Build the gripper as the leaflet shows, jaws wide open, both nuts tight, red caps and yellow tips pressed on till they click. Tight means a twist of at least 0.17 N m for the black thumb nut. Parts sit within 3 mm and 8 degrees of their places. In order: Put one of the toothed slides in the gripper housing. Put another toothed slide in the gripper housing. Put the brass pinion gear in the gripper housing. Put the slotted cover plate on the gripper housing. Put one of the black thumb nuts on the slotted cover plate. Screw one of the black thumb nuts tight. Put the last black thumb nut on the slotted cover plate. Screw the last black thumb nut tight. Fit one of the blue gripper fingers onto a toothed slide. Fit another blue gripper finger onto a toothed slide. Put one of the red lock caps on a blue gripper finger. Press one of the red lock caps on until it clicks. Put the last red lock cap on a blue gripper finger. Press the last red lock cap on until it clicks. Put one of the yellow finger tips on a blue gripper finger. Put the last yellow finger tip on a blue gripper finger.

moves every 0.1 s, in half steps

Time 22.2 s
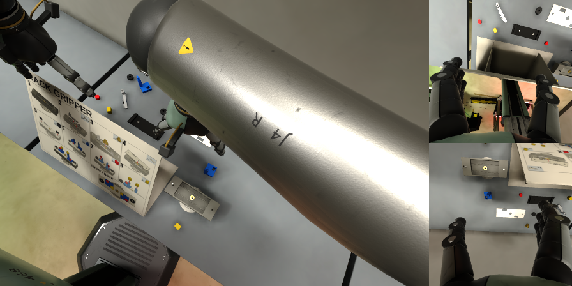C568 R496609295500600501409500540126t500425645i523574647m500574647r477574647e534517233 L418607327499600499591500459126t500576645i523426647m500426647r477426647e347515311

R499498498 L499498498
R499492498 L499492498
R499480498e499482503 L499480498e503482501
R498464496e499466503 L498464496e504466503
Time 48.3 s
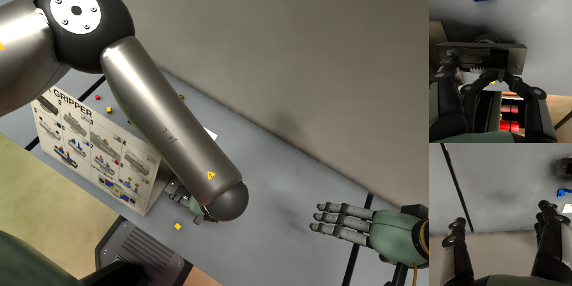C568 R579604242500600500415500552126t500425645i523574647m500574647r477574647e572523170 L504657257488599496581508442006t500514644i523422645m500490646r477411640e464545300

L496506495e501522504
L496506495e501524502
L498506497m500527484e501518502
L497506500
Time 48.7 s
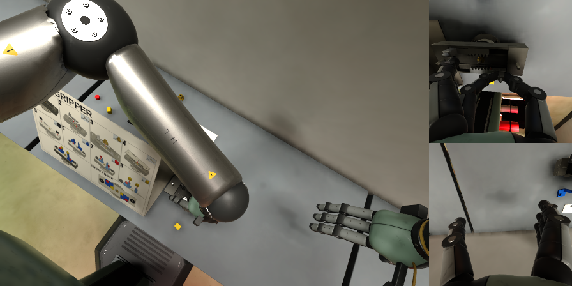C568 R579605242500600500415500552126t500425645i523574647m500574647r477574647e572523170 L504659256488599496581508442006t500514644i523422645m500490646r477411640e464550301

L497506500
L496506498
hold
L497500500
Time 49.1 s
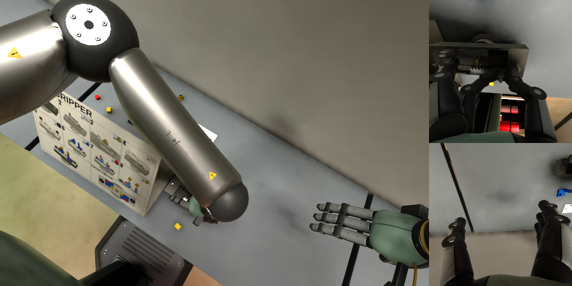C568 R579604242500600500415500552126t500425645i523574647m500574647r477574647e572523170 L504660256488599496581508442005t500514644i523422645m500490646r477411640e464551301

hold
hold
Lt500488495m500521489
L499498498t500496499m500508497
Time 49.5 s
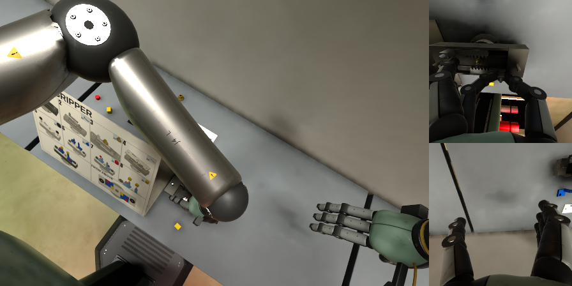C568 R579604242500600500415500552126t500425645i523574647m500574647r477574647e572523170 L504660256488599496581508442006t500514644i523422645m500490646r477411640e464551301

Lt500501500m500499500
L497498500
Lt500501500
Lt500501500m500500499
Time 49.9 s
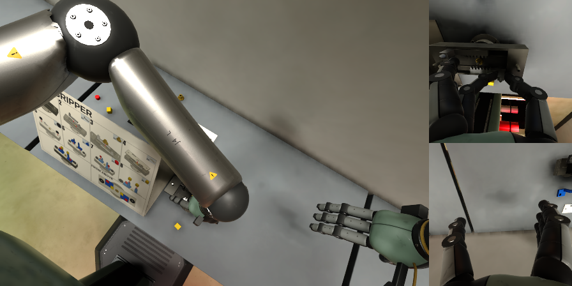C568 R579604242500600500415500552126t500425645i523574647m500574647r477574647e572523170 L504660256488599496581508442010t500516644i523422645m500488646r477411640e464551301

L497494500
L497470502500498500500t500505500i500498499m500496500r500499499
L497448512500490500500t500510500i500488494m500489500r500493495
L493454552504458499500t500508500i500483491m500491500r500490492
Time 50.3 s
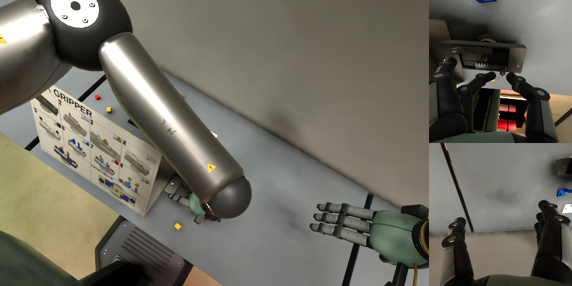C568 R579604242500600500415500552126t500425645i523574647m500574647r477574647e572523170 L504653259488599496585508448022t500522644i523415642m500482646r477407637e462547303

L490474594509426498500t500505500i500484490m500494500
L488494615509412498500t500501501i500488492
L487508621509408498500i500492493
L486516622510406500500i500494495
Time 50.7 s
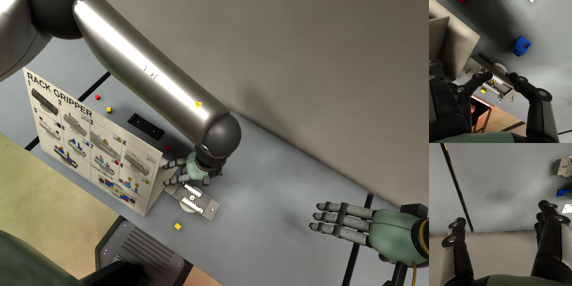C568 R579604242500600500415500552126t500425645i523574647m500574647r477574647e572523170 L501653284491600496599509512028t500524645i523400632m500478646r477406636e450548316

L480518619510404500500
L476516619509404498500e447516539
L473516619509406498500i500499499e452500533
L470514621508404497500e449502532
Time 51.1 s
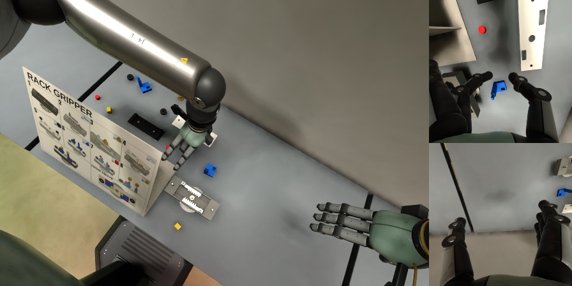C568 R579604242500600500415500552126t500425645i523574647m500574647r477574647e572524170 L497657310493600497565506575028t500524645i523398629m500478646r477406636e438551325

L469514620508404497500
L468516618508404497500
L466518616506406495500
L468516618505406496500
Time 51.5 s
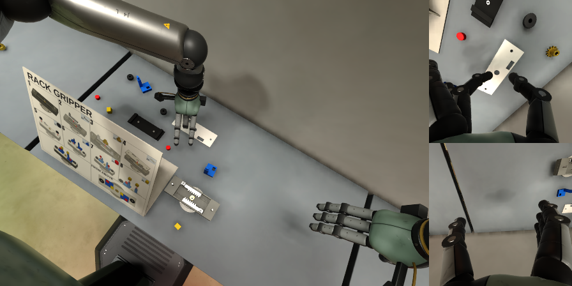C568 R579604242500600500415500552126t500425645i523574647m500574647r477574647e572523170 L490661337497600498498502600028t500524645i523397629m500478646r477406636e426556331

L466516616505406496500
L467514611505410496500
L468514608505414496500
L476510582502434496500
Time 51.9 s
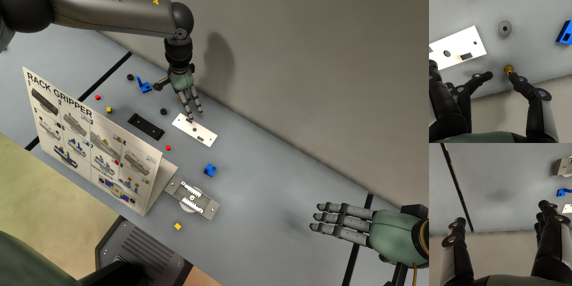C568 R579604242500600500415500552126t500425645i523574647m500574647r477574647e572523170 L484664360499600499437500578028t500524645i523397629m500478646r477406636e422563332

L485506553502456499500
L492500526502478499500
L496500505502494499500
hold
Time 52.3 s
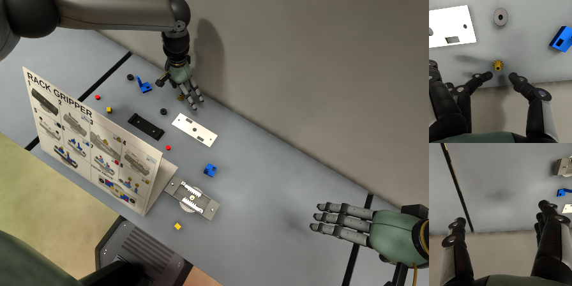C568 R579604242500600500415500552126t500425645i523574647m500574647r477574647e572523170 L483665366500600499426500567028t500524645i523397629m500478646r477406636e423565332

hold
L499514496
L502530496502500499500
L504536495
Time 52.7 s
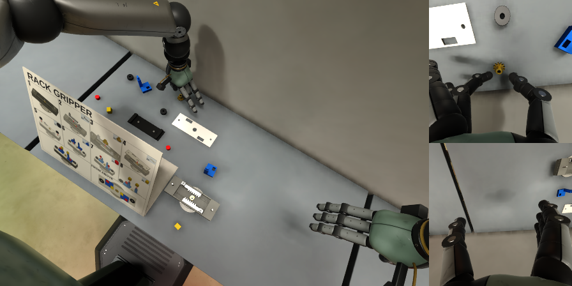C568 R579604242500600500415500552126t500425645i523574647m500574647r477574647e572523170 L483668365500600500426500568028t500524645i523397629m500478646r477406636e424567331

L502530496
L500522497
L499514498
hold
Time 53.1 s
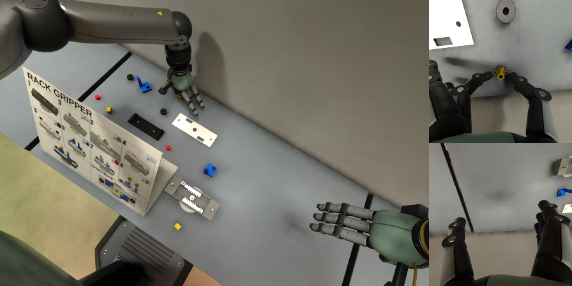C568 R579604242500600500415500552126t500425645i523574647m500574647r477574647e572523170 L484674365500600500426500568028t500524645i523397629m500478646r477406636e426571330

hold
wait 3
Lt500496500m500502501r500492493
Lt500494500m500504501
hold
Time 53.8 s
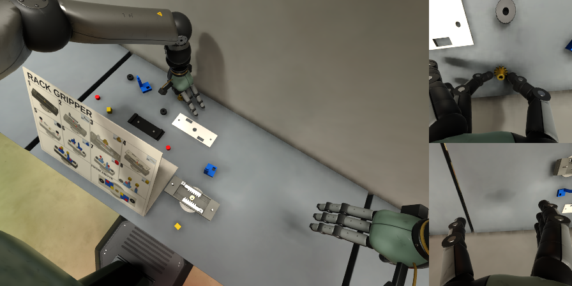C568 R579604242500600500415500552126t500425645i523574647m500574647r477574647e572523170 L484674365500600500426500568024t500521645i523397629m500479647r477403634e426571330

Lt500494500m500506500
Lt500494500m500506500
Lt500494500m500506500
Lt500494500m500506500
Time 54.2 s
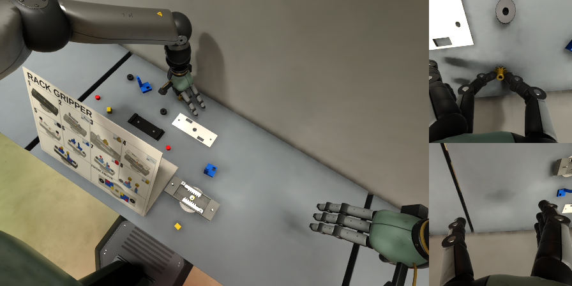C568 R579604242500600500415500552126t500425645i523574647m500574647r477574647e572523170 L484674365500600500426500568012t500515645i523397629m500486647r477401633e426571330

Lt500498499m500502499
Lt500495497i500502502m500509496r500497497
Lt500490495i500506505m500516492r500501500
Lt500487494m500520490r500504503
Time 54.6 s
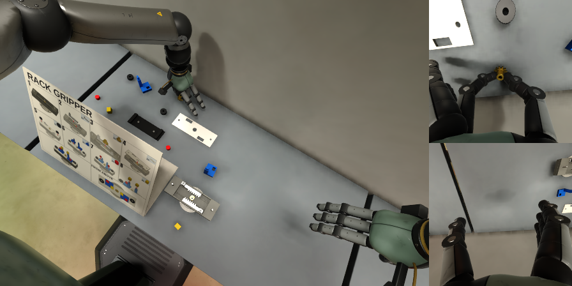C568 R579604242500600500415500552126t500425645i523574647m500574647r477574647e572523170 L484674365500600500426500568009t500514645i523399631m500487647r477403634e426571330

Li500506505r500505504
L496494498i500506505r500503502
L496470495i500507505m500519492r500502501
L501446487i500507505r500502501
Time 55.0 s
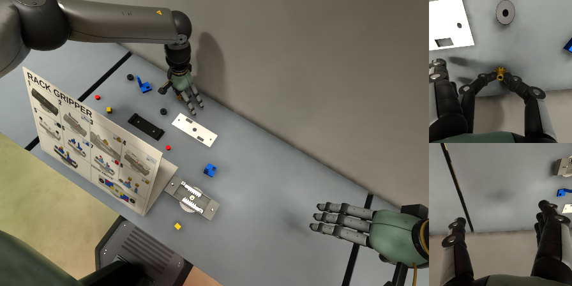C568 R579604242500600500415500552126t500425645i523574647m500574647r477574647e572523170 L484673365500600500426500568008t500513644i523406636m500488646r477409639e425569330

L516440454500508500500i500507504r500504503
L530446416500516500500i500507504r500506503e502462506
L538460393500518500500i500506503m500519491r500504502e514462499
L541474383498520501500i500506503e527470490
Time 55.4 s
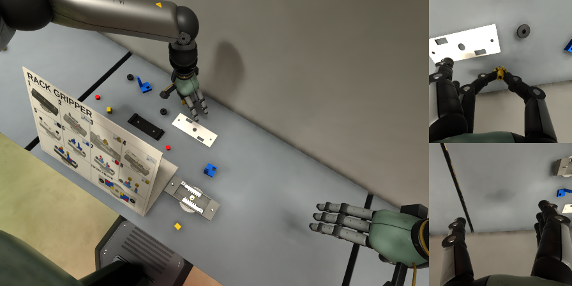C568 R579604242500600500415500552126t500425645i523574647m500574647r477574647e572523170 L490661349501600501433500574008t500513644i523415642m500488646r477415642e423561332

L541480383498520501500i500506503r500504502e541472485
L540482386498520501500e545480480
L539482384498520501500e549488476
Re500494507 L539482384499520498500i500502501r500503501e556476471
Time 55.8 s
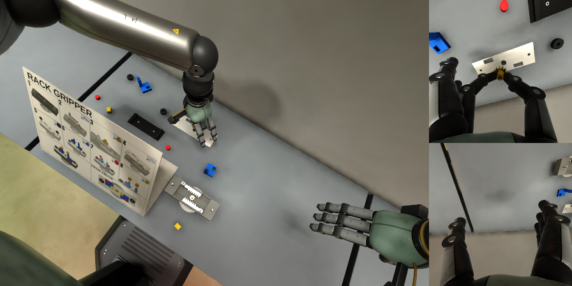C568 R579605242500600500415500552126t500425645i523574647m500574647r477574647e572523170 L498657327500600501444499583008t500513644i523420644m500488646r477418644e432556328

Re499496506 L540480382499520498500e561472465
L536482384498520501500r500502501e560486463
L530480382498522501500e556494461
L521478380499522498500e556474454
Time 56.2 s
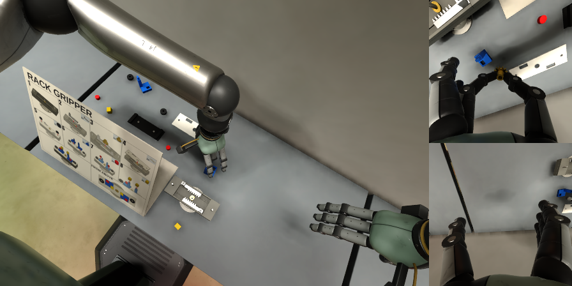C568 R579604242500600500415500552126t500425645i523574647m500574647r477574647e572523170 L508653299499600500459500591008t500513644i523422645m500488646r477421645e444552321

L500480381499522498500e546466458
L476480386498522501500
L450482395497522500500
L433492415499520498500
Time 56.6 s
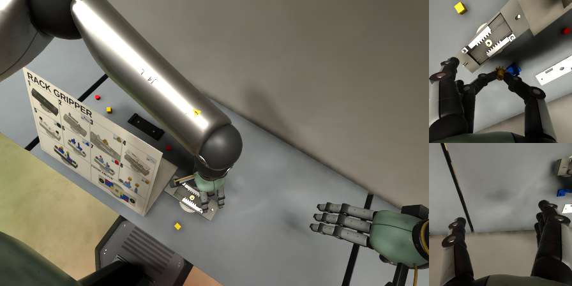C568 R579604241500600500415500552126t500425645i523574647m500574647r477574647e572522170 L505649274500600500475500597008t500513644i523422645m500488646r477421645e451547315

L446508443500514500500
L471522471498506501500
L489518488498502501500
hold
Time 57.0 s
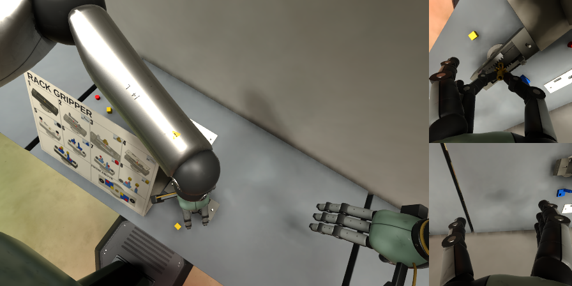C568 R579604242500600500415500552126t500425645i523574647m500574647r477574647e572522170 L497652266500600500482500598008t500513644i523422645m500488646r477421645e452550315

hold
hold
L494510502496498498500
L494520505493498498500
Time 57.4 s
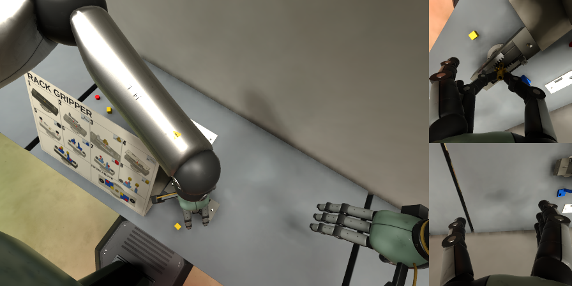C568 R579604242500600500415500552126t500425645i523574647m500574647r477574647e572522170 L497653266500600499481501598008t500513644i523422645m500488646r477421645e451551315

L495518504
L497510500
hold
hold
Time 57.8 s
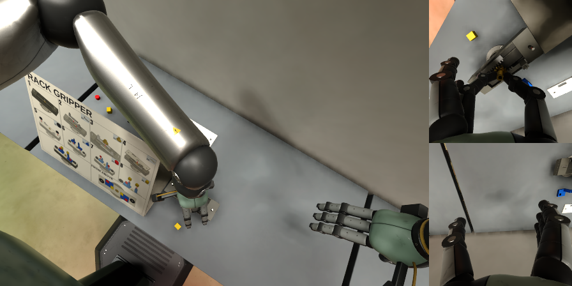C568 R579604242500600500415500552126t500425645i523574647m500574647r477574647e572522170 L497656266501600497481503598008t500513644i523422645m500488646r477421645e450553316

L497498500
hold
hold
L497500500
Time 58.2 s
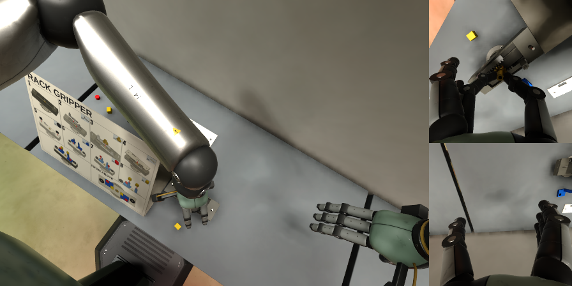C568 R579604242500600500415500552126t500425645i523574647m500574647r477574647e572522170 L497656266501600497481503598008t500513644i523422645m500488646r477421645e450553316

L497500500497500500500
L499502498
L497506500
L497510500
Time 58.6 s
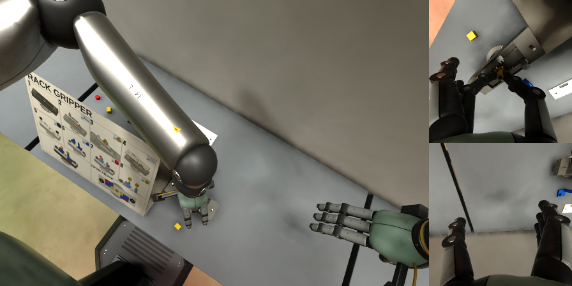C568 R579604242500600500415500552126t500425645i523574647m500574647r477574647e572522170 L497657266501600495481505598008t500513644i523422645m500488646r477421645e449554317

L497510500
L497508500
L497508500
L496508498
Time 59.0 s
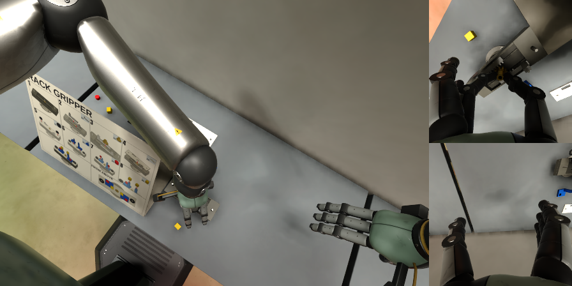C568 R579604242500600500415500552126t500425645i523574647m500574647r477574647e572522170 L497659266501600495481505598008t500513644i523422645m500488646r477421645e450555317

L496506498
L497504500
hold
hold
